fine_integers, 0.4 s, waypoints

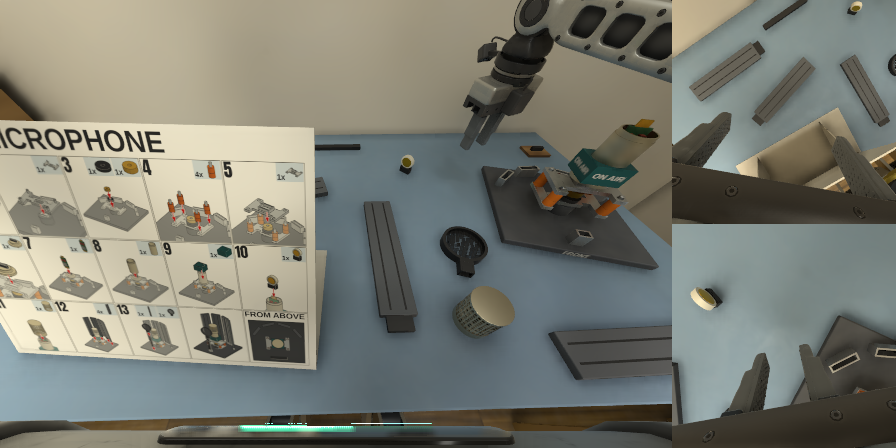R 563 -298 110, 7 0 -100, 38 -92 3, 34. L 464 197 361, 18 -18 -97, -71 -70 0, 110. Base. Head 0 50. Camera 117 0 363, 64 0 -77, 0 -100 0
56329,-29757,11042,30630,6073,1039,3405,46389,19674,36078,27899,-11642,3689,11000,0,0,0,9,8717

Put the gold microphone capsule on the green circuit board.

60216,-18005,7266,29379,11154,-32,3405,46397,19678,36077,27893,-11642,3691,11000,-5,-1,2,7,8717
